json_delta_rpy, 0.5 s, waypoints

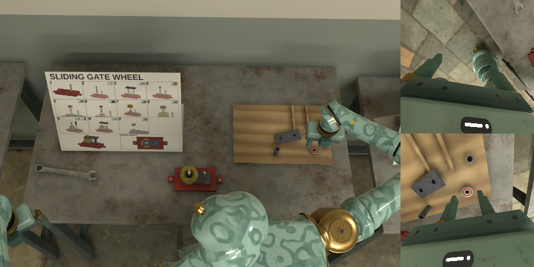R 393 -418 894, 1 1 -100, -43 -90 -1, 46. L 319 485 1142, 0 0 -100, 23 -97 0, 110. Base. Camera -62 150 2222, 42 -14 -90, -33 -95 0

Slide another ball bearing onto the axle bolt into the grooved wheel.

{"right": {"position": {"x": 0.2, "y": -0.5, "z": -28.7}, "rotation": {"roll": 0.1, "pitch": -0.1, "yaw": 0.1}}, "left": {"position": {"x": 0.0, "y": 0.2, "z": -0.1}}, "base": {"forward": 0.1, "left": 0.2, "turn_left": 0.0}}
